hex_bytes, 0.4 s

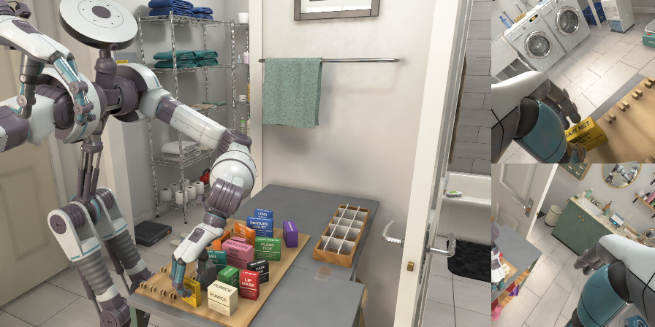R -354 100 665, 0 100 0, 95 0 -32, 119, tips 21 -14 152, 30 130 154, 6 130 155. L -152 595 838, -1 100 1, 64 0 77, 33, tips 21 -31 153, 34 -85 154, 9 -85 155. Base. Camera 1490, 0 29 96, 100 1 0

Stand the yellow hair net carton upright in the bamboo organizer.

8008008008008008000008008008008008008008008008008057F9835800800800B84800800800800800800800800800800800800
